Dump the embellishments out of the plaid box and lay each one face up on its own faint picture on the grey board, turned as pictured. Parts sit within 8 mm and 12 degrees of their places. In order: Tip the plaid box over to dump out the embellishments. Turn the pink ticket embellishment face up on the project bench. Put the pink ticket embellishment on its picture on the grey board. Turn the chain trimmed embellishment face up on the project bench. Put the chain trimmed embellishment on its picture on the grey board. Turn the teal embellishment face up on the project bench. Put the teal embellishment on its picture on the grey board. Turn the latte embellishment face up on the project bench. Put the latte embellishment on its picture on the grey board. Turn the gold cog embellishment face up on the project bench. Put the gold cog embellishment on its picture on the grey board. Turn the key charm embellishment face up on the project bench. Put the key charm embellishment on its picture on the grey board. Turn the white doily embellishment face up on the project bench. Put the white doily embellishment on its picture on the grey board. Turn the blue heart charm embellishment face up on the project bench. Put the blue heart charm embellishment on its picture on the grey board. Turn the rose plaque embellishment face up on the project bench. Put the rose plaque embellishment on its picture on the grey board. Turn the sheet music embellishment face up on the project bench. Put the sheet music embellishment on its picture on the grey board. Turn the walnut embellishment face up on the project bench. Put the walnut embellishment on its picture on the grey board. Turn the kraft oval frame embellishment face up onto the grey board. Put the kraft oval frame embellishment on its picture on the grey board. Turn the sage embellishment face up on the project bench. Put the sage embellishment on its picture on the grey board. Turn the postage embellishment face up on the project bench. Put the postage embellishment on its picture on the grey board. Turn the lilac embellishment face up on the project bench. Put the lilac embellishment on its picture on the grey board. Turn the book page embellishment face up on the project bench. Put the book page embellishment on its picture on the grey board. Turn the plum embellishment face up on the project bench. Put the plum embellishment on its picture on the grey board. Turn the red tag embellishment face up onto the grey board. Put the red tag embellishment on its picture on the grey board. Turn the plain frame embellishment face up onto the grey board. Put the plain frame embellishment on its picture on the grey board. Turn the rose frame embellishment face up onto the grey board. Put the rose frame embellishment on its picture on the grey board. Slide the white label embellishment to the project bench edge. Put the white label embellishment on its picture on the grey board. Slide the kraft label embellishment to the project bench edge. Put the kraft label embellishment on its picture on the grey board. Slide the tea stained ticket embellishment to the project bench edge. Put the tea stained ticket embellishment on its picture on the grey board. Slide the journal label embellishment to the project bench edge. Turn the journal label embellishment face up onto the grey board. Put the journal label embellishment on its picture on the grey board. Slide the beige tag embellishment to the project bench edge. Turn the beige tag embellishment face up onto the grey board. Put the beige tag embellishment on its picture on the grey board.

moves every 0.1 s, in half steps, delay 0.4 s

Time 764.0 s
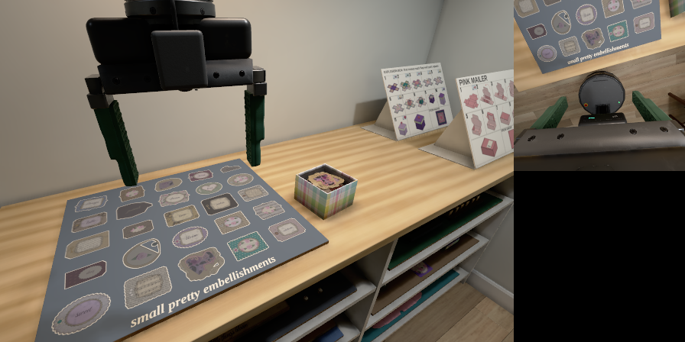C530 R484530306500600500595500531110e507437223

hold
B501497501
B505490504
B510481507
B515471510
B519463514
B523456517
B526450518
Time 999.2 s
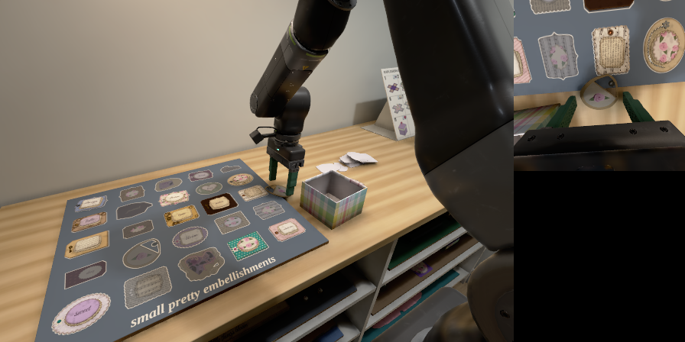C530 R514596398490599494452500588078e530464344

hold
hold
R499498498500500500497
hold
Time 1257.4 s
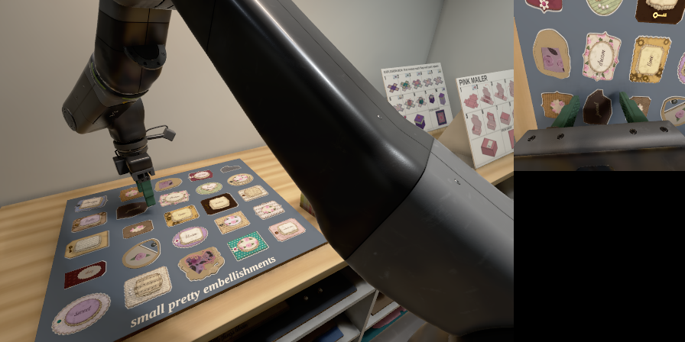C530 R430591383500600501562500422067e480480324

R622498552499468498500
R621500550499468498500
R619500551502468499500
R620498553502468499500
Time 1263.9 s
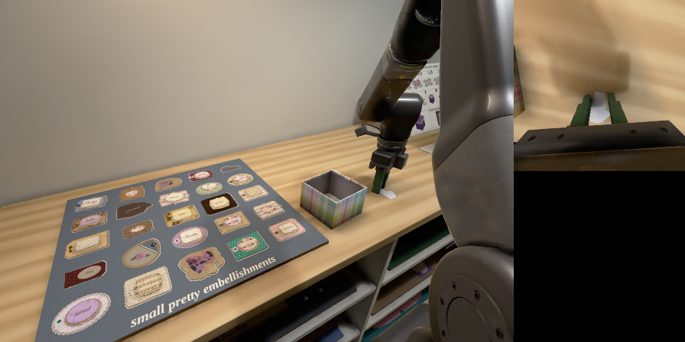C530 R586600400499600500567500574028e562468348

R522502482500488500500
R524502481500492500500
R526502481
R523502484500496500500
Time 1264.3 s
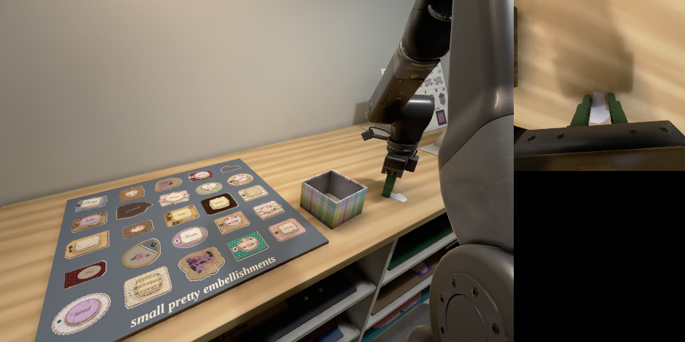C530 R590600396500600500556500583028e564467346

R523502484
R524502483
R523502486
R523502486
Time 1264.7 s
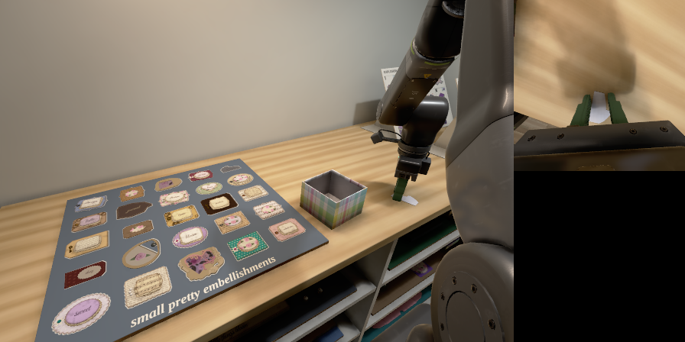C530 R596600392499600500550500586028e568466345

R523502486
R519502487
R511502493
R503502497
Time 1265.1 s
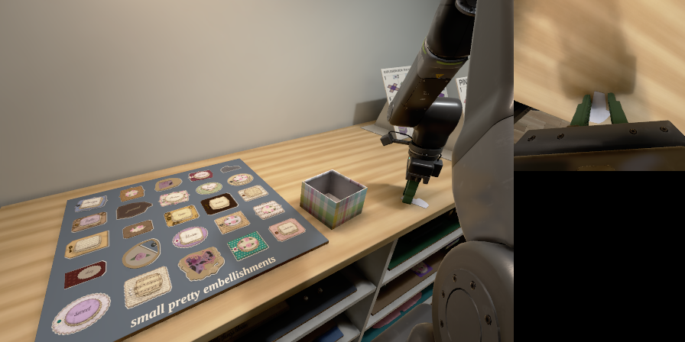C530 R601600389499600500549500587028e571466344

hold
hold
R507502494
R514502490
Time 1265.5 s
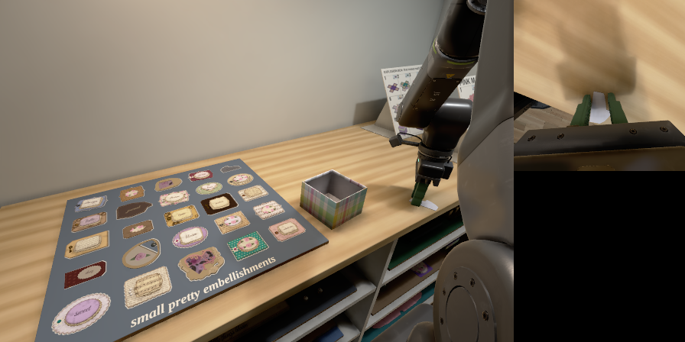C530 R604600387499600500549500587028e573466343

R518502489
R520502489
R518502489
R514502490
R509502494
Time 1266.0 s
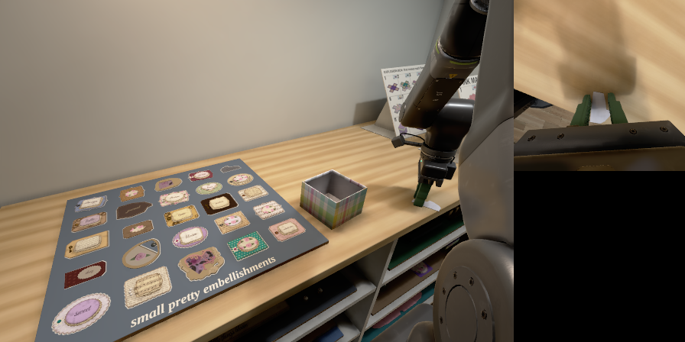C530 R607600385499600500549500587028e575466342

hold
hold
hold
R496488501500500500510
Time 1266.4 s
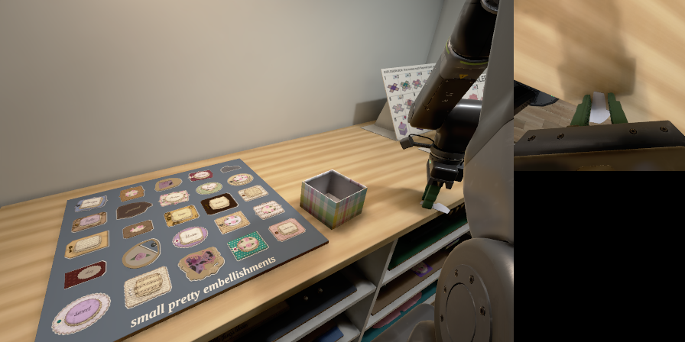C530 R610600383499600500549500587028e577466341

R498476499503506503500
R510478489513524517500
R525488477522542529500
R534494472530550533500
R532496473531550531500
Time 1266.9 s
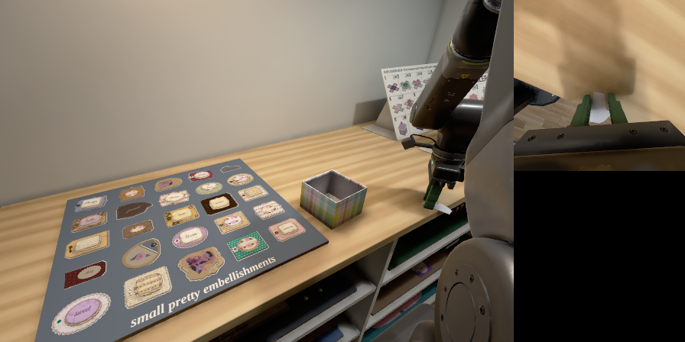C530 R610599383499600500550500587028e577464340

R525496479527540524500
R517496487518528514500
R507498494510514506500
hold
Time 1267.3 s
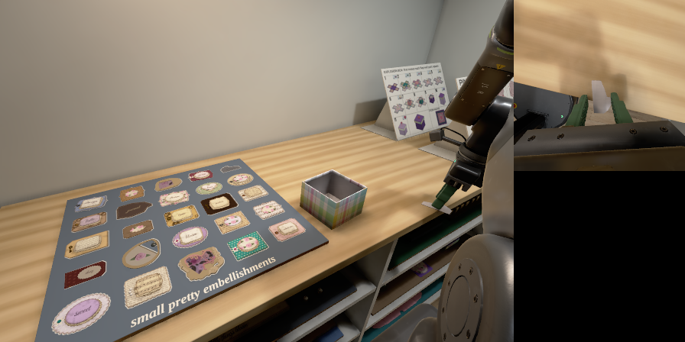C530 R615597380483597518571499570038e586463333

hold
hold
R499498498
R497498497
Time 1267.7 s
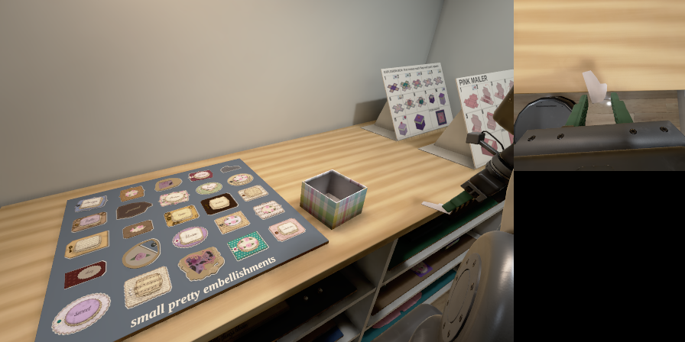C530 R619596376478591536585500552038e593462327

R495500497
hold
hold
hold
R499510496
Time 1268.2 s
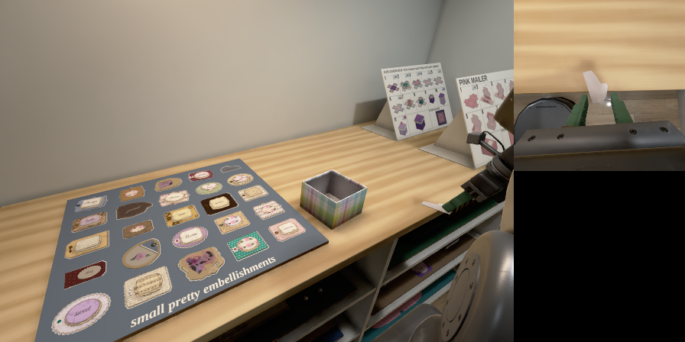C530 R619596376478591536585500552038e593462327

R501520496
R501520498
R499516498
R498512499
R498508499
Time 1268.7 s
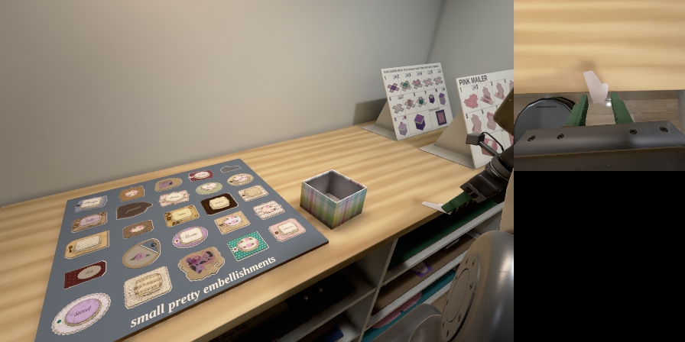C530 R619598376478591536585500553038e594463328

hold
hold
hold
R499500498501500502497
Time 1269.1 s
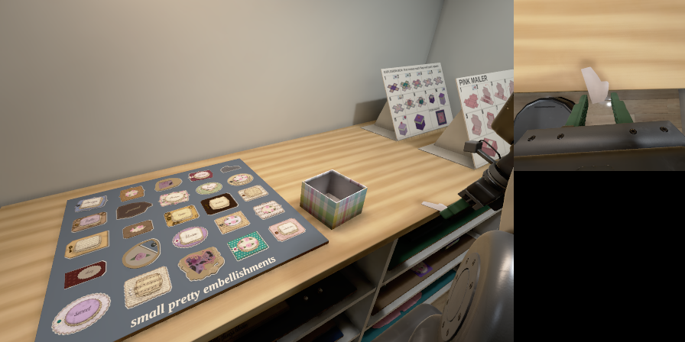C530 R619601376478591536585500553038e596465329

R499500498501500502496
R499498498500500500500
R498498501
R498498501500500500497
hold
